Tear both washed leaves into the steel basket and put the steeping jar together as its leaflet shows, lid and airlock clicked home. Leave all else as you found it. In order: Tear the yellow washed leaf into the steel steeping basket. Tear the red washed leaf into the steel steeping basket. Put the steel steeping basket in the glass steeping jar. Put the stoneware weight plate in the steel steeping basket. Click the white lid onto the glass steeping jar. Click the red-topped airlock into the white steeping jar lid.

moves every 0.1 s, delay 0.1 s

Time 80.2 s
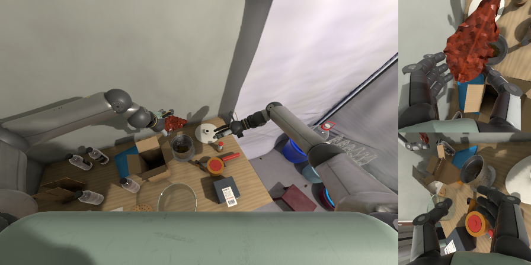C554 R523654357414549491528562573048t500466645i523532647m500532647r477532647e600597294 L459638356515581556541546422070t500548645i523456647m500460647r477470647e377572292 E500554

L541536490513498498500
L535535492510498498500
L528531494508499498500e512525497
L526531495508499498500e515513506
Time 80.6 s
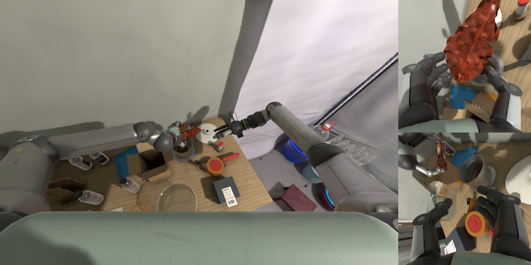C554 R523653357414549491528562573048t500466645i523532647m500532647r477532647e600597294 L475652353515572568545556431070t500548645i523456647m500460647r477470647e384586291 E500554

L526534496508498498500e525504520
L524533499508498498500e535500528
L518526501506499499500e532501523
L513517501505500499500e525501515
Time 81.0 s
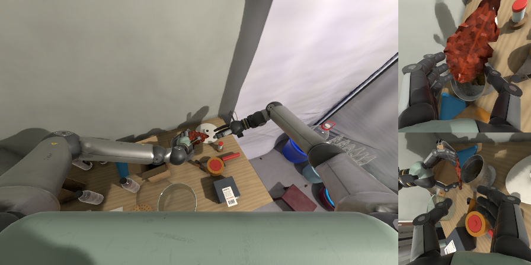C554 R523653357414549491528562573048t500466645i523532647m500532647r477532647e600597294 L485666352514565575549561438070t500548645i523456647m500460647r477470647e396587300 E500554

L506508500e514502507
L501502498e504501502
hold
hold
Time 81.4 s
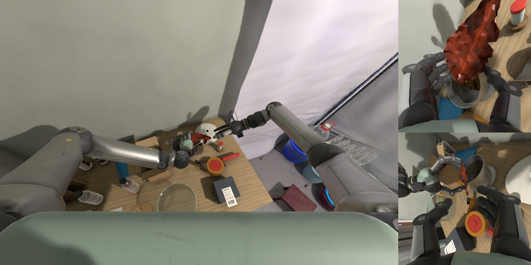C554 R523653357414549491528562573048t500466645i523532647m500532647r477532647e600597294 L486668352515563576549563439070t500548645i523456647m500460647r477470647e400587303 E500554

hold
hold
L500500499
L500501499
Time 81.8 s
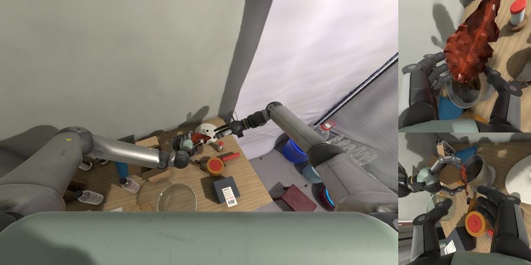C554 R523653357414549491528562573048t500466645i523532647m500532647r477532647e600597294 L486668352515563576549563439070t500548645i523456647m500460647r477470647e399587302 E500554

hold
hold
hold
R494504500498501501500e493497507
R487508501496502502500t500502500i500498500m500498500r500498500e490497510
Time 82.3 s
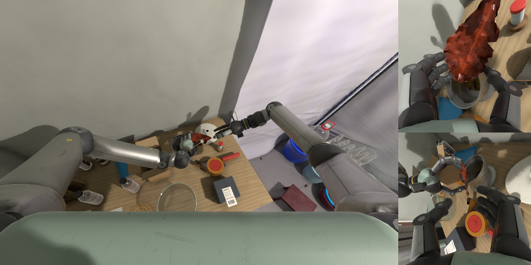C554 R522654357413549491528563573048t500466645i523532647m500532647r477532647e599597295 L486668352515563576549563439070t500548645i523456647m500460647r477470647e400588303 E500554

R481510500496501502500t500505500i500495500m500495500r500495500
R477512498497501501500i500495500m500495500r500495500
R475512497t500501500i500499500m500499500r500499500
R477512496t500507498i500497499m500497499r500497499
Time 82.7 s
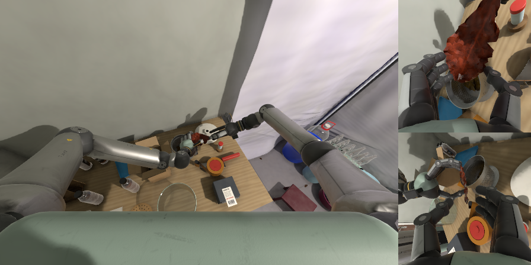C554 R514659357412546490527567569040t500470645i523528647m500528647r477528647e594599297 L487668352515563576549562439070t500548645i523456647m500460647r477470647e400588302 E500554

R480510495t500502500i500498500m500498500r500498500
R484507496t500504499
R491503498t500508498i500495499m500495499r500495499
Rt500499500i500500501m500499500r500499500
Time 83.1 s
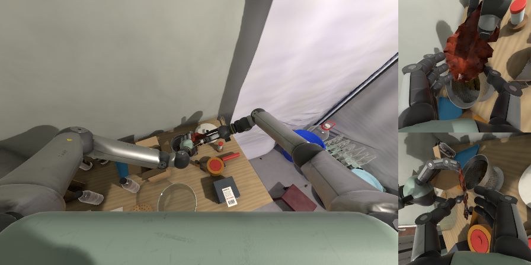C554 R507663356412547490527567569033t500474644i523525646m500526646r477525646e590601297 L487668352515563576549562439070t500548645i523456647m500460647r477470647e400588303 E500554

R499499499t500498501i500501500r500501500
Rt500499502i500500501m500500501r500500501
Rt500503501i500495500m500496501r500496501
Rm500495500r500495500
Rt500505500i500494500m500494500r500494500
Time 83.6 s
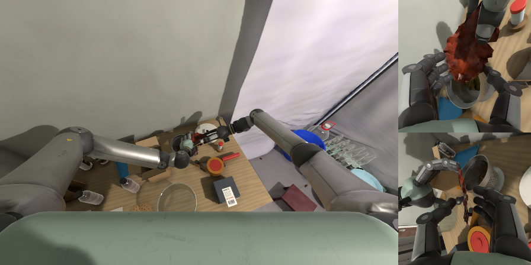C554 R506663356412547490527567569028t500476645i523522647m500522647r477522647e589601297 L487668352515563576549562439070t500548645i523456647m500460647r477470647e400588303 E500554

Rt500505500i500494500m500494500r500494500
Rt500505500i500495500m500495500r500495500
Rt500505500i500494500m500494500r500494500
Rt500505500i500494500m500494500r500494500
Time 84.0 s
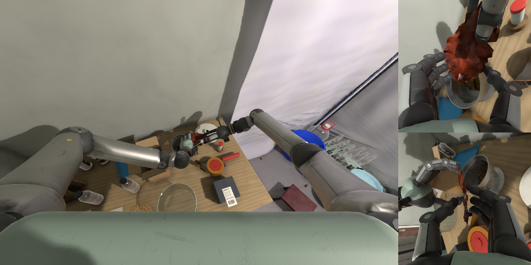C554 R506663356412547490527567569017t500481645i523516647m500516647r477516647e589601297 L487668352515563576549562439070t500548645i523456647m500460647r477470647e400588303 E500554

Rt500505500i500494500m500494500r500494500
Rt500505500i500494500m500494500r500494500
Rt500505500i500494500m500494500r500494500
Rt500505500i500494500m500494500r500494500
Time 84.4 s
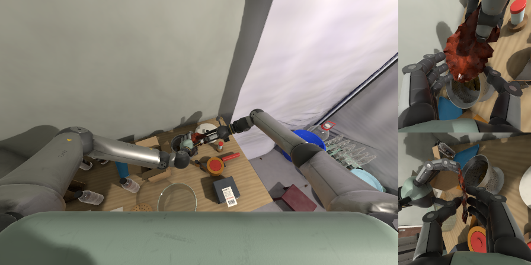C554 R506663356412547490528567569005t500487645i523509647m500509647r477510647e590601297 L487668352515563576549562439070t500548645i523456647m500460647r477470647e400588303 E500554

Rt500505500i500498500m500495500r500499500
Rt500504498i500497498m500498498r500496498
Rt500511494i500493496m500495497r500492496
Rt500518490i500488494m500491495r500487494
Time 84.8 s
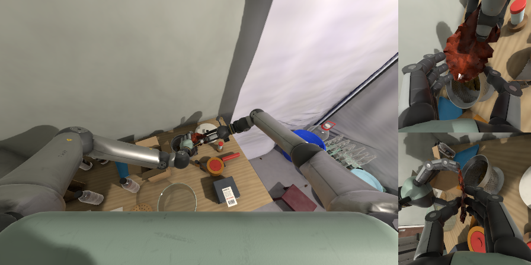C554 R506663356412547490528567569000t500488645i523508647m500506647r477509647e590601297 L487668352515563576549562439070t500548645i523456647m500460647r477470647e400588303 E500554

Rt500520489i500488494
Rt500519490i500488495r500487494
hold
hold
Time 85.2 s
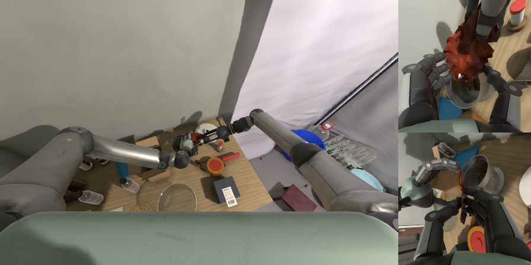C554 R506663356412547490528567569000t500490644i523507647m500505646r477508647e589601297 L487668352515563576549562439070t500548645i523456647m500460647r477470647e400588303 E500554

Lt500491500i500504500m500505500r500505499
Lt500499500i500500501m500501500r500501500
Lt500501500i500499500m500499500r500499500
hold
Lt500501500i500499500m500499500r500499500
